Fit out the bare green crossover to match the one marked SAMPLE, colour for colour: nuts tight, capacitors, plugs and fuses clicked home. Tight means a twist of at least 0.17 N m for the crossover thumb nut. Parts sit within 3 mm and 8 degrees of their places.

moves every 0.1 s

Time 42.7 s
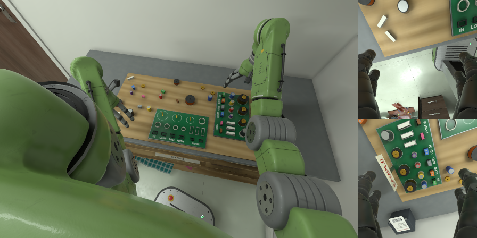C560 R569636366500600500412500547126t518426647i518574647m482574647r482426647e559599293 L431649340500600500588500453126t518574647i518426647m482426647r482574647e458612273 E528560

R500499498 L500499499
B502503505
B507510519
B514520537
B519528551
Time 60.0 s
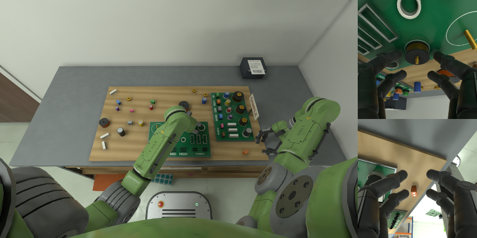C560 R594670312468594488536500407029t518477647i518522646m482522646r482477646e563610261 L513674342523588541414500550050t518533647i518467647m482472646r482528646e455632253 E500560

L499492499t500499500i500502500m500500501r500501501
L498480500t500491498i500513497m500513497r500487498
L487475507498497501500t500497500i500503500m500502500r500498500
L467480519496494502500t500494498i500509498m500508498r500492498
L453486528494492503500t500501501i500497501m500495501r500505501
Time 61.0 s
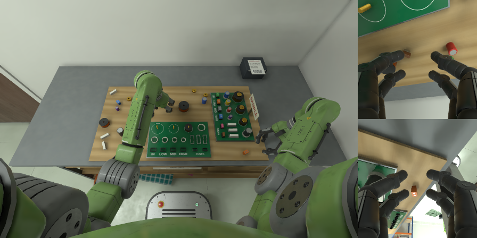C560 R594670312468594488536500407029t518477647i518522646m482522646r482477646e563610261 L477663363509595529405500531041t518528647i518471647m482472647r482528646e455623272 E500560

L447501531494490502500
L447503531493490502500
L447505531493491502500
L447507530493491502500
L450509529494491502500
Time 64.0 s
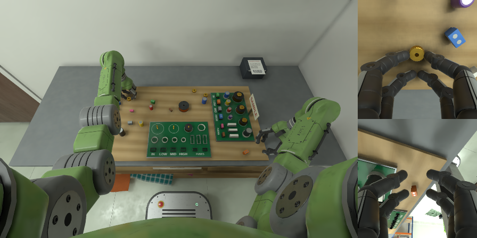C560 R594669312468594488536500407029t518477647i518522646m482522646r482477646e563610261 L430679390500600509400499503021t518517647i518480647m482492647r482508647e441607308 E500560

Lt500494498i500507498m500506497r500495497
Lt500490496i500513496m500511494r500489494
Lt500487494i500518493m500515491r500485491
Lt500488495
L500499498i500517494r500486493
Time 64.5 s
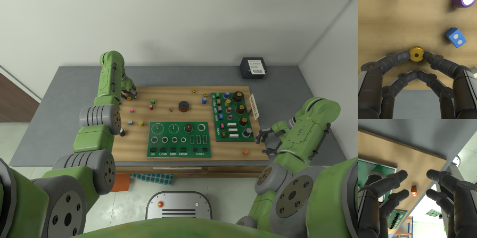C560 R594669312468594488536500407029t518477647i518522646m482522646r482477646e563610261 L430679390500600509400500503018t518515646i518481646m482495645r482506645e441607308 E500560

L501495498500499500500m500514493
L504485496500494500500
L511475491500486500500
L525474481500471500500
L538477472500456500500
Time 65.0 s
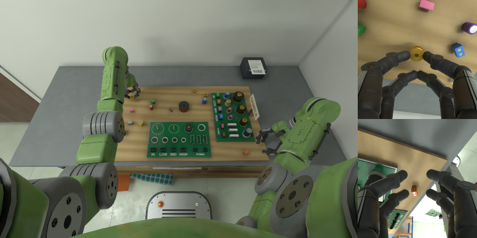C560 R594669312468594488536500407029t518477647i518522646m482522646r482477646e564609261 L438669384497600509404500471018t518515646i518481646m482495645r482506645e445608303 E500560

L544483467499449500500
L546488466499447499500
L546492465499447499500
L546494465499448499500
L546496464499448500500
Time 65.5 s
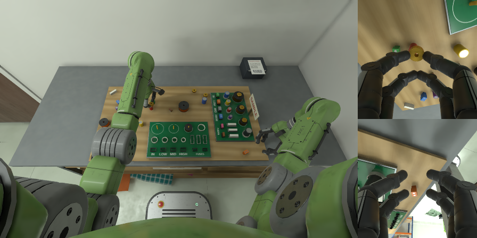C560 R594670312468594488536500407029t518477647i518522646m482522646r482477646e563609261 L463664366491600503471501404018t518515646i518481646m482495645r482506645e455607288 E500560

L548498463499448500500
L550499463499449499500
L551499464499449499500
L551501465499449499500
L552503465499450499500
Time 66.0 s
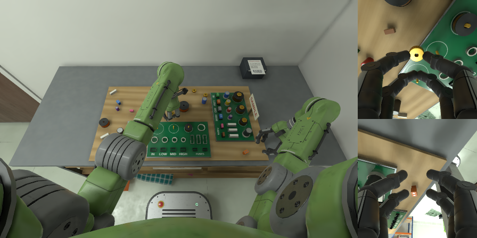C560 R594670312468594488536500407029t518477647i518522646m482522646r482477646e563610261 L490664346493600495562501422018t518515646i518481646m482495645r482506645e463600279 E500560

L550505468499452499500
L546506472500457499500
L535508478500467499500
L523509485499478499500
L512506492499488499500
